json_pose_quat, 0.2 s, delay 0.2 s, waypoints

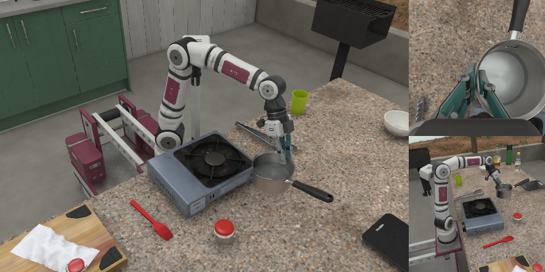R 874 131 925, 43 -4 -90, 12 -99 10, 6. Camera 1395 -636 1719, -61 49 -62, 62 79 2
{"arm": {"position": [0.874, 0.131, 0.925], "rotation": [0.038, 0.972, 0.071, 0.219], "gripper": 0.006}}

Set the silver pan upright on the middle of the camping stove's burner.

{"arm": {"position": [0.786, 0.103, 0.950], "rotation": [0.035, 0.970, 0.099, 0.220], "gripper": 0.000}}
